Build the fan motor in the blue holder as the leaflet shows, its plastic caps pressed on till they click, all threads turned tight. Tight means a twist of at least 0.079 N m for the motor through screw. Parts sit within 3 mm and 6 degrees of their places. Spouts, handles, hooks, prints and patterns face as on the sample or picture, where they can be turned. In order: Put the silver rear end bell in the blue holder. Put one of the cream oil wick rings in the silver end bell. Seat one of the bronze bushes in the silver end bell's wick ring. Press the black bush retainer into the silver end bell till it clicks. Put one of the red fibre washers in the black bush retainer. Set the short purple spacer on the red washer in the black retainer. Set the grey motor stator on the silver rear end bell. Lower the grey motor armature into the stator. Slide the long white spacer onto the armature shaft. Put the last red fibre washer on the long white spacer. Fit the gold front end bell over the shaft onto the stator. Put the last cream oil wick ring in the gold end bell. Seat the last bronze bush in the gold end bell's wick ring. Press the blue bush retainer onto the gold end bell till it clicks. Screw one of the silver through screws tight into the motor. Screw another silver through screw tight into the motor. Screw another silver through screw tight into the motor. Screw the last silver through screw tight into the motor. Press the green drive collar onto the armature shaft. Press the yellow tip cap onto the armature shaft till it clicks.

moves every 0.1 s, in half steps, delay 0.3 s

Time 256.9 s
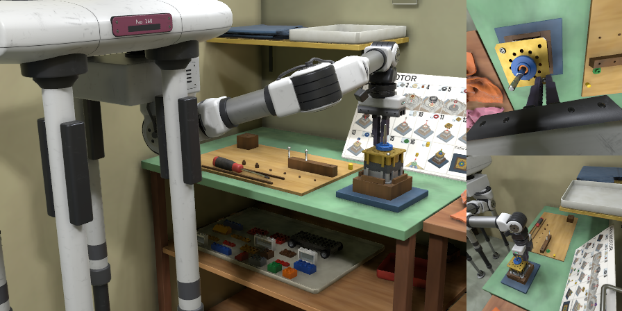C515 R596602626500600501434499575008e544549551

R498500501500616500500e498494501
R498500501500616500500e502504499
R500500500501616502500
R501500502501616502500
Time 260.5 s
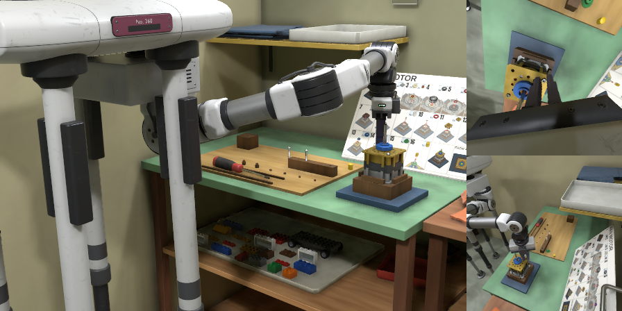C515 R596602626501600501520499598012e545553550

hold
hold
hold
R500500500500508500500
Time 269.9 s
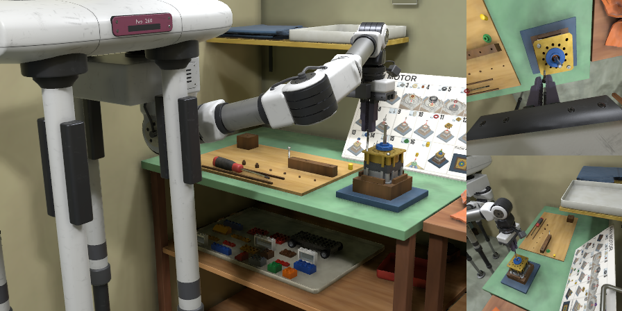C515 R586590615500600500574500432008e540554540

R500512500
R500512500
R500514500
R500512500502496499500
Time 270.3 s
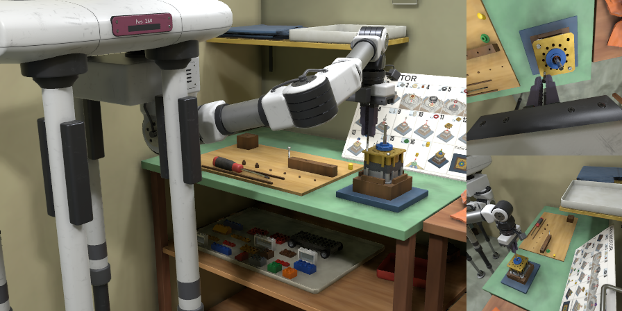C515 R586593615500600500574500432008e540556540

R502512499500494500500
R500512497500492500500
R499512498500492500500
R499512498500490500500
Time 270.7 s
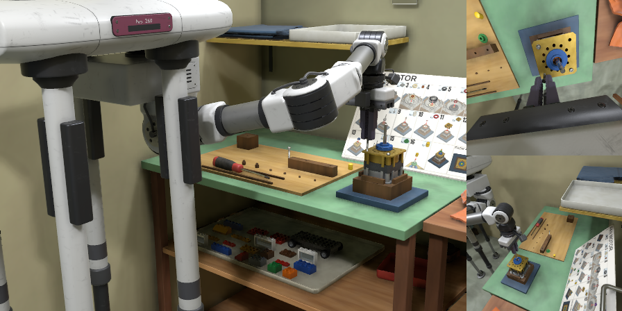C515 R586595615500600500574500433008e540557539

R500512500500490500500
R500514500
R500512500
R500512500
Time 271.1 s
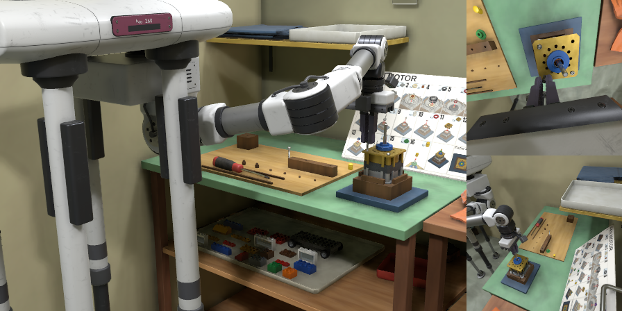C515 R586597615500600501578500437008e540559538

R500512500
R500500500
hold
hold
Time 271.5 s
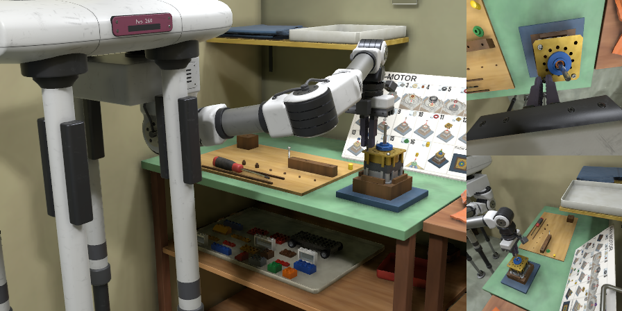C515 R586600615500600501580500440008e540560538

hold
hold
hold
hold
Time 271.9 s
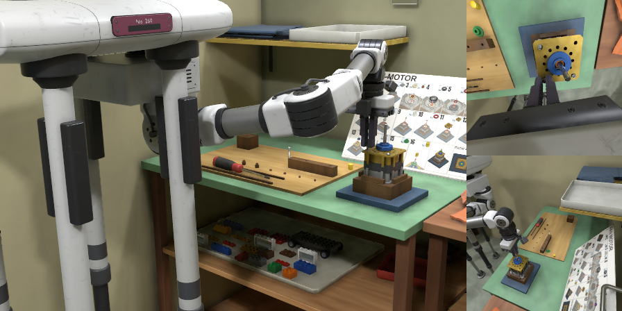C515 R586600615500600501580500440008e540560538

hold
R500500503
hold
R500502500
R499502498500498500500
R500502497
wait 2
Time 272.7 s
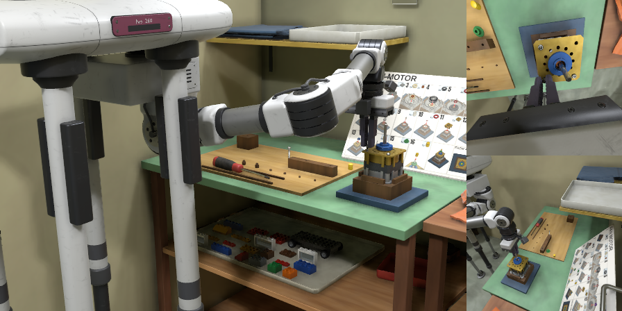C515 R586600615500600500580500440008e540560538

R500500500
hold
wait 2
R500504500
R500508500
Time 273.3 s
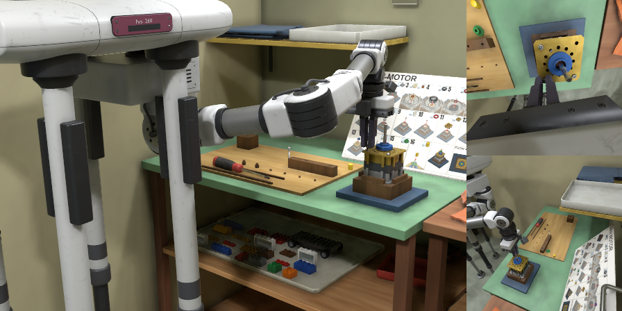C515 R586600615500600501580500440008e540560538

R500510500
R500510500
R502508499
hold
hold
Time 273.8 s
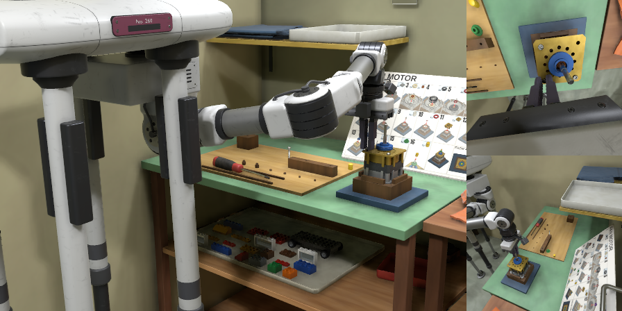C515 R586601615500600500580500440009e540561538

R500504500499544498500
R500504500499588498500
R500504500500614500500
R500504500500616500500
R500504500500616500500
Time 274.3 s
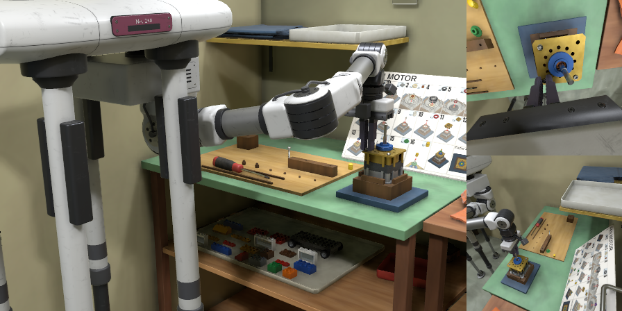C515 R586602615500600500575500434008e540561538

R501504502500616500500
R500504503500618500500
R500504503500618500500
R500504503500616500500
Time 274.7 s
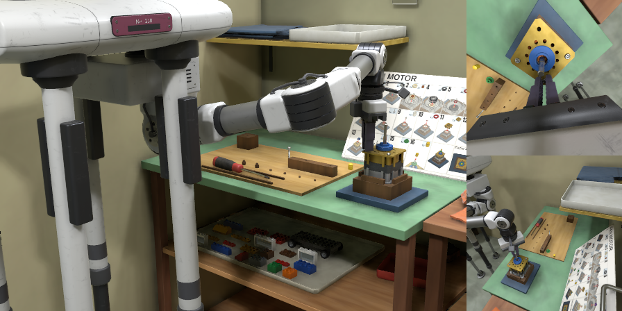C515 R586602615501600500507500400008e539557538

R501504502500616500500
R501504502502616499500
R502504503502616499500
R502504503502616499500e498494501
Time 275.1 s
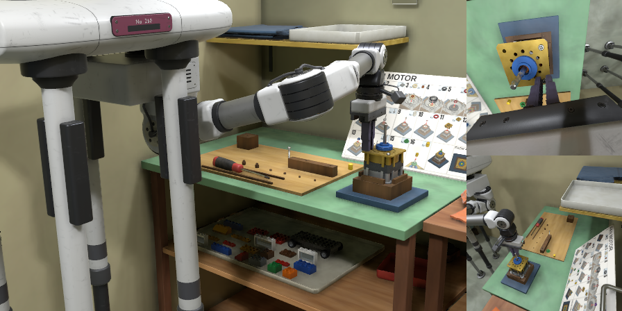C515 R586602614500600500427500432008e537550538

R502504503500618500500
R502504503502618499500e503506500
R502504503500616497500e502506499
R504504505502616499500
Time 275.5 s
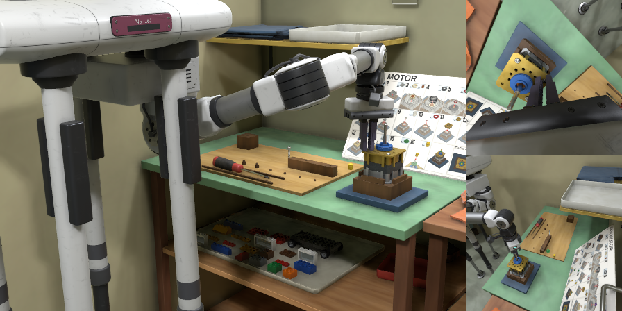C515 R586602614500600500400500494008e536547538

R504502505502616499500e501498502
R505502504500618497500e501500502
R504502502500616497500
R504502502500616497500e503506500
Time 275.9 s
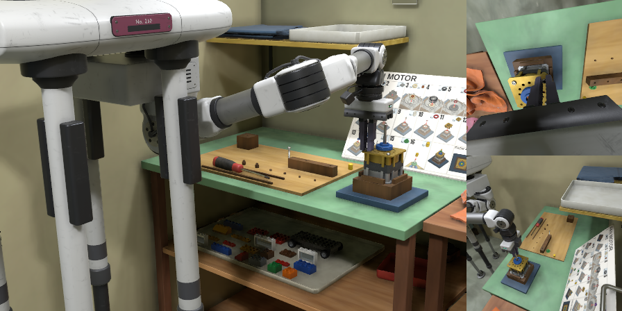C515 R585602614500600500433500574008e536547538

R504502502502616499500
R504502502500618500500e501502502
R504502502500618500500e504506502
R504502502499616498500
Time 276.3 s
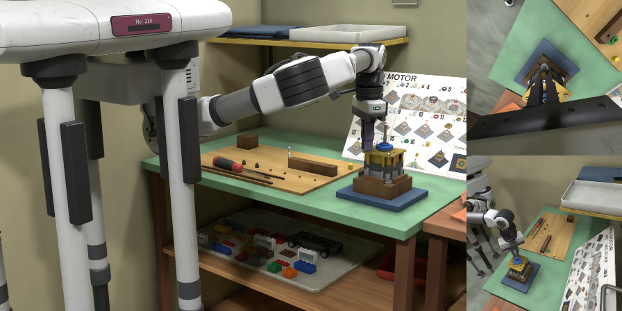C515 R585602614501600500496500600008e536547538

R504502502500616497500e503504500
R504502502500616497500e502506499
R503502500502616499500
R501502502500616500500
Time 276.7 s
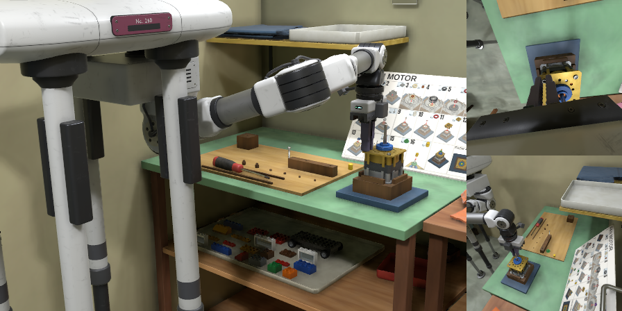C515 R586602615500600500575500566008e536547538

R501502502500610500510
R501502502500574500504
R500502500502524499500
R500502500500462500500
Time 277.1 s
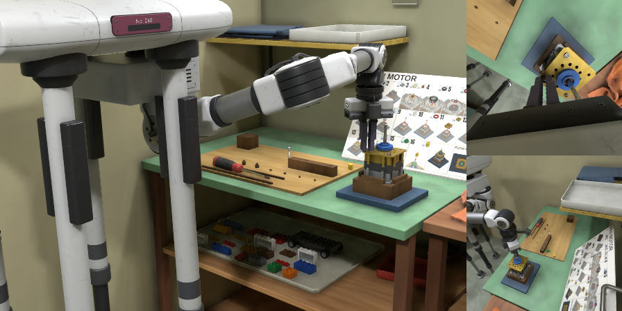C515 R586602615500600500600500493008e535544539

R500502500500414500500e510532493
R500500500500388500500
R500500500500384500500
R500500500500384500500
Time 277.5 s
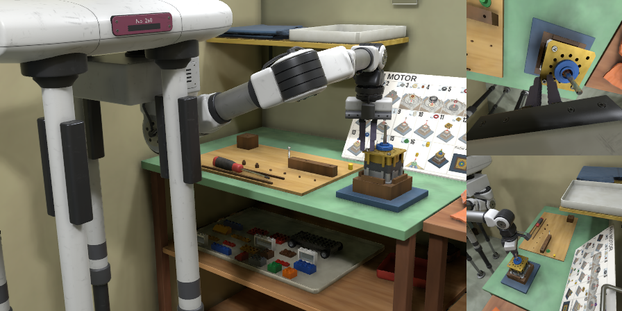C515 R586602615500600500598500480012e535543539

R500502500500384500500
R500502500500384500500
R500500500500386500500
R500500500500386500500
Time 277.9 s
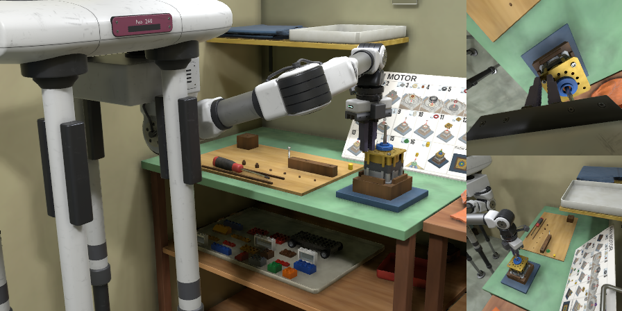C515 R586602615500600500584500555012e537550538

R500500500500384500500
R500500500500384500500
R500500500500384500500
R500500500500384500500e501500502
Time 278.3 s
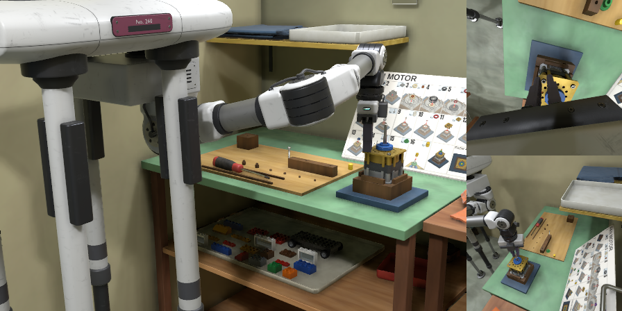C515 R586602615500600500520500598012e539555537

R500500500500384500500
R500500500500384500500
R500502500500384500500
R500500500500384500500e497490500
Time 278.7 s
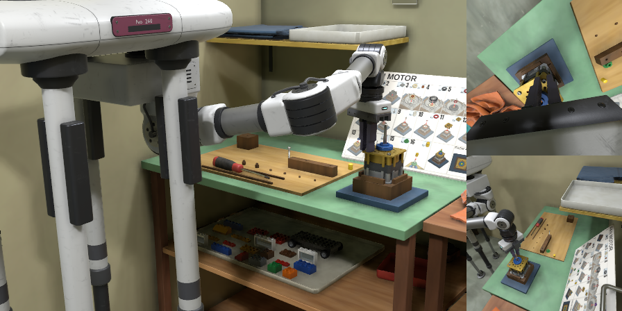C515 R586602615500600500436500577012e539558537

R500500500500386500500e496482501
R500498500500386500500
R500500500500384500500e503510500
R500500500500384500500e498490501
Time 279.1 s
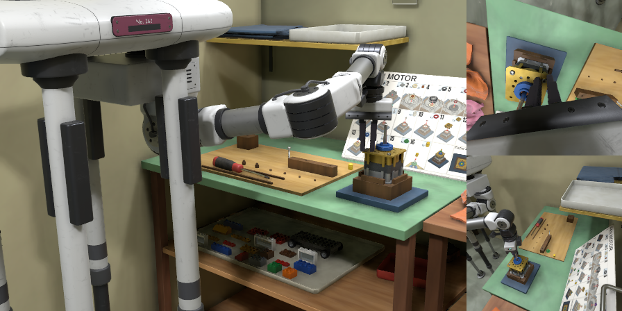C515 R586602615500600500402500518012e540560537

R500500500500384500500
R500500500500384500500
R500502500500384500500e500500500
R500500500500384500500e497488500
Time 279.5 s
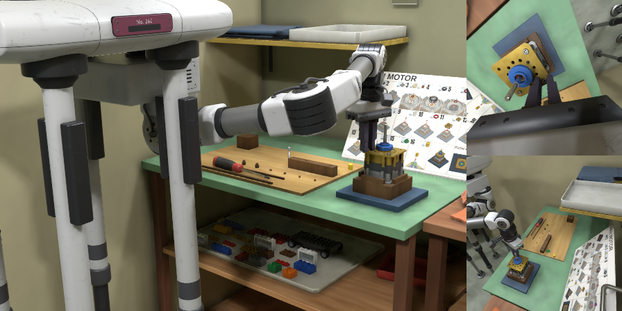C515 R586602615501600500424501435012e539558537

R500498500500384500500
R500500500500384500500
R500502500498384501500
R500500500498386501500
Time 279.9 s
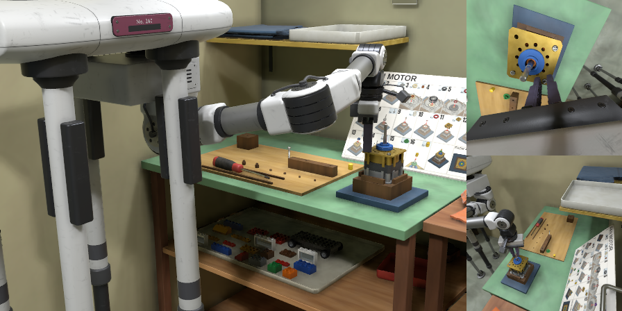C515 R586602615501600500484501401012e539558537

R500500500500392500500
R502500499500428500500
hold
R500500500
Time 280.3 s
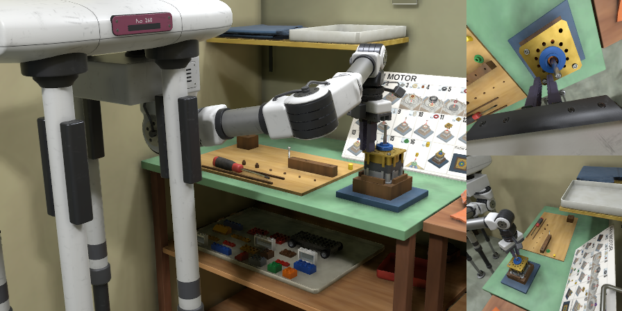C515 R586602615500600500567500425012e541563538

R500500500500500500488
hold
hold
hold
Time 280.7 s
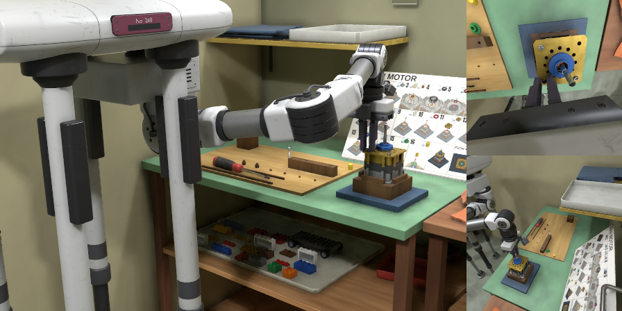C515 R586602615500600500582500442012e541563538

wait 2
R500500500500544500500
R500500500500588500500
R500500500500614500500
R498500501500616500500
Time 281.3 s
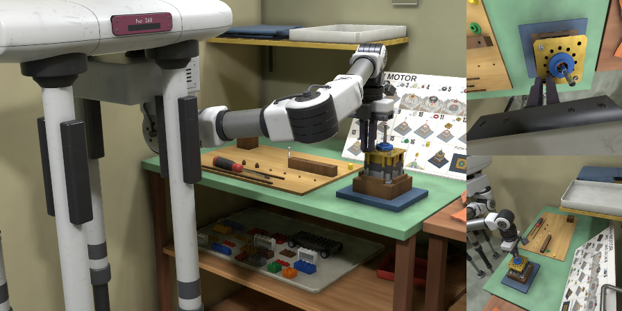C515 R586602615500600500581500441008e541563538

R498500501500616500500
R498500501500616500500
R500500500500616500500
R498500501500614500500e490468500
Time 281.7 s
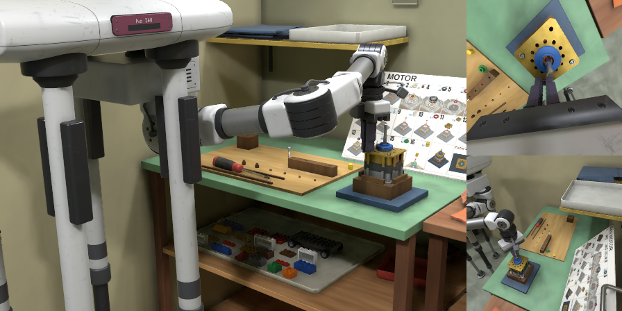C515 R586602615500600500527500404008e540560538

R498500501500614500500
R500500503500616500500
R500500503500616500500
R500500503500616500500
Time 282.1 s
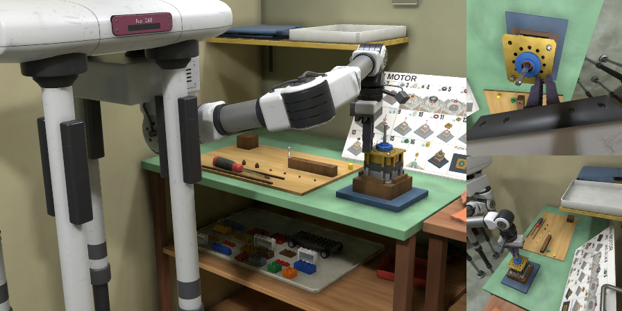C515 R586602615500600500442500418008e538553537

R500500503500616500500
R501500502500616500500e498494501
R501500502500614500500e500502500
R502500503502614499500e500500500
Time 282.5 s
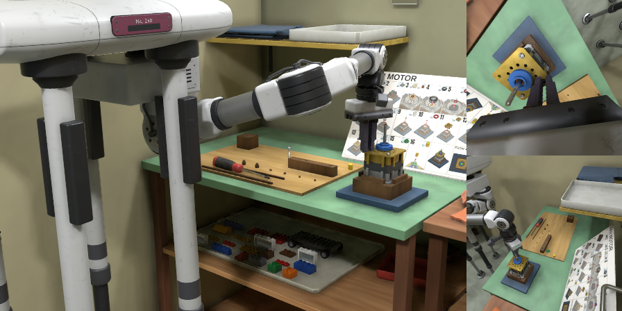C515 R586602614500600500401500484008e536547538

R502500503502616499500e502504499
R502500503502616499500
R502500503499616498500e498494501
R502500503499616498500e501504502
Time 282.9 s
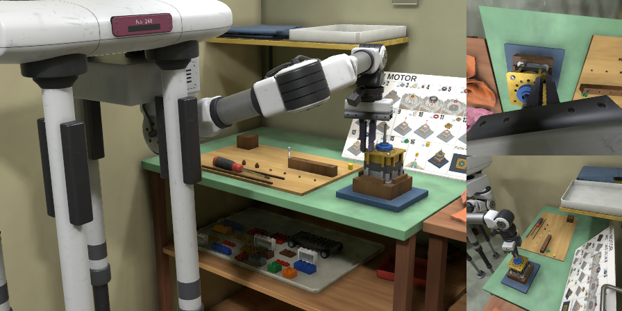C515 R585602614500600500419500559008e536547538

R504500502499616498500
R504500502502614499500e502506499
R503500500500614497500e502504499
R503500500500616497500
